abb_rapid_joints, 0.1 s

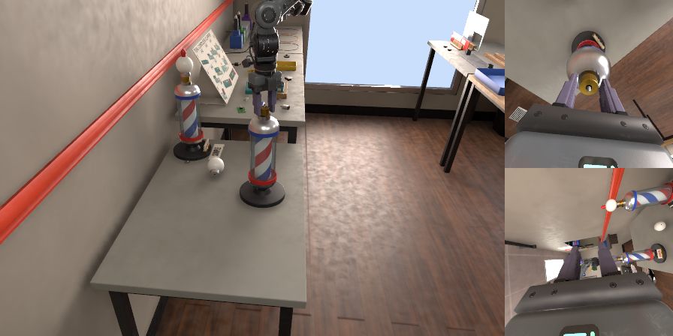R joints 21 40 -86 116 30 -2 -64, 362 62 526, 59 81 0, 0 0 -100, 34. L joints 39 75 -74 56 -56 8 -163, 320 698 340, -1 0 -100, -82 -58 1, 42. Torso joints 766. Base. Camera 252 1806 822, 8 -84 -54, -100 -10 0
T_ROB_R: MoveAbsJ [21.0,39.6,-86.0,116.1,29.8,-1.7,-63.8], vmax, fine, tool0;
T_ROB_R: g_MoveTo 34.2;
T_ROB_L: MoveAbsJ [38.9,74.6,-73.6,55.6,-55.6,7.9,-163.3], vmax, fine, tool0;
T_ROB_L: g_MoveTo 42.4;
Set_torso [765.8];
Set_base [0.0,0.0,0.0];

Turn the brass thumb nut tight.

T_ROB_L: MoveAbsJ [38.9,74.6,-73.7,55.6,-55.6,7.9,-163.5], vmax, fine, tool0;
Set_base [0.0,0.1,0.0];
